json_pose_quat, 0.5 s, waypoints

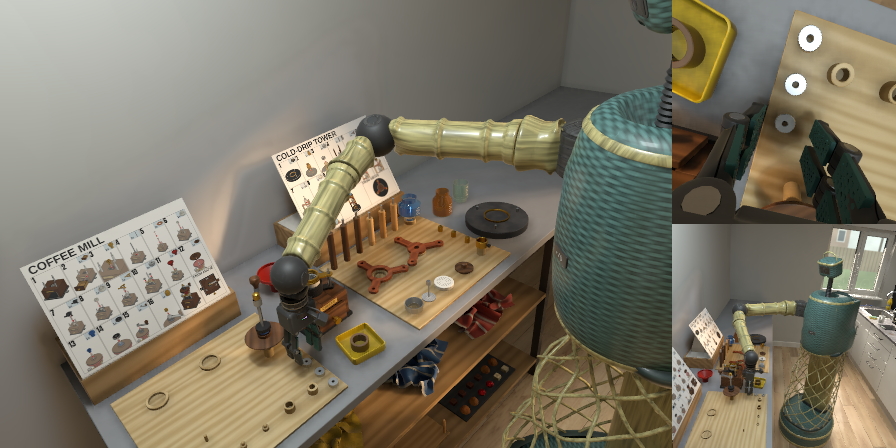R 763 -77 70, 0 -1 -100, 73 68 -1, 49. Base. Camera 585 813 968, 6 -85 -52, -99 0 -11
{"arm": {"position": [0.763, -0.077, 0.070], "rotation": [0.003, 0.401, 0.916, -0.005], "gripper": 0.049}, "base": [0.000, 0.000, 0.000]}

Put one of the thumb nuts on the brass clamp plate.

{"arm": {"position": [0.763, -0.077, 0.034], "rotation": [0.006, 0.401, 0.916, -0.003], "gripper": 0.034}}
